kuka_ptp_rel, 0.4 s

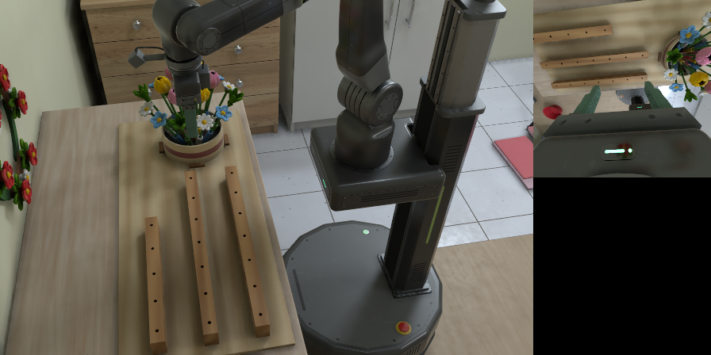R joints -27 21 76 0 83 27, 496 149 301, 0 -1 -100, 0 -100 1, 80. Torso joints 436. Base. Camera 505 1095 1030, -12 -71 -69, -98 17 0

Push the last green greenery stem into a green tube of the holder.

PTP_REL {A1 -0.08, A2 0.05, A3 -0.02, A4 0.00, A5 -0.03, A6 0.08}
